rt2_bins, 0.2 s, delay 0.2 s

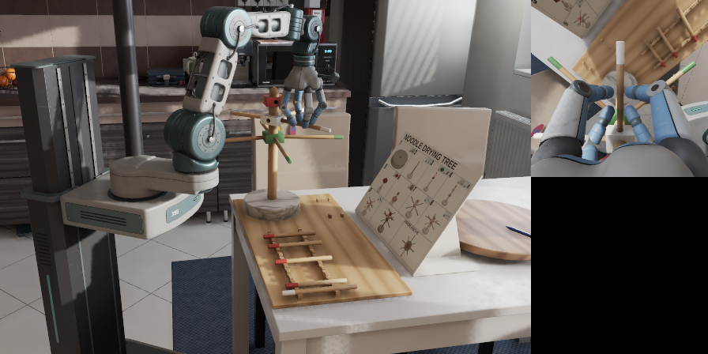R 369 373 1068, 0 0 -100, -83 -55 -1, 32, tips 0 -26 157, 26 0 157, 0 26 157, -26 0 157. Base. Camera 816 -1087 1439, -34 88 -34, 93 36 1

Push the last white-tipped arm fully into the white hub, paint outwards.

0 129 126 141 128 127 126 202 128 128 128 128 128 128 128 128 128 128 128 128 128 128 128
